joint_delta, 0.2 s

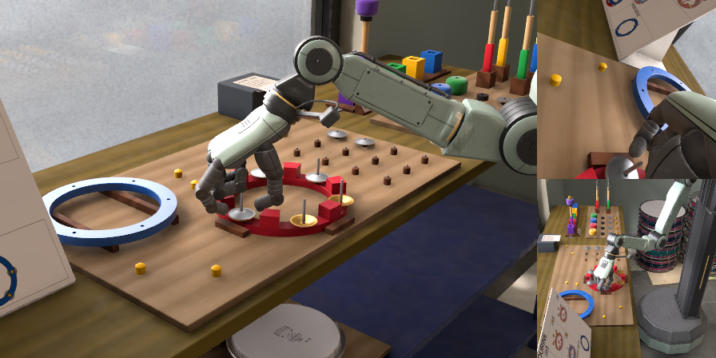R joints -32 18 96 12 -80 -18, 557 369 814, 0 0 -100, 62 79 0, 24, tips 22 26 129, 22 86 130, 8 53 81, -13 49 71. Torso joints 595. Camera -97 1175 1320, 55 -74 -40, -80 -60 1

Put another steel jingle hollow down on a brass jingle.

R511506535505459499503t500498500i500502500m500500507r500499507
